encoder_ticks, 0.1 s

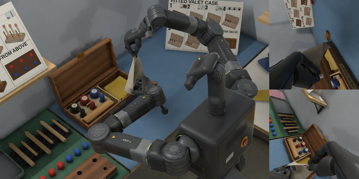R joints 113 30 -67 88 87 -89 28, 520 -74 368, 0 0 -100, 84 55 0, 0, tips 15 40 124, 24 47 125, 6 48 126, -10 43 56, -22 42 51. L joints 85 18 -84 120 19 -82 8, 499 -45 169, 81 26 -53, -31 95 0, 0, tips 15 -36 125, 25 -48 125, 7 -49 126, -10 -43 56, -22 -42 51. Torso joints 230. Base. Camera -484 926 1496, 51 -51 -69, -73 -68 -5
3338,2384,1285,3048,3041,1035,2364,0,15,40,124,24,47,125,6,48,126,-10,43,56,-22,42,51,3017,2251,1092,3410,2265,1119,2143,0,15,-36,125,25,-48,125,7,-49,126,-10,-43,56,-22,-42,51,230,0,0,2048

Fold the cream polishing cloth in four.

3338,2384,1285,3048,3041,1035,2364,0,18,69,110,18,34,118,4,33,116,-10,44,56,-21,42,51,3017,2251,1092,3410,2265,1119,2143,0,18,-68,111,18,-33,118,4,-33,117,-11,-43,56,-21,-42,51,230,0,0,2048
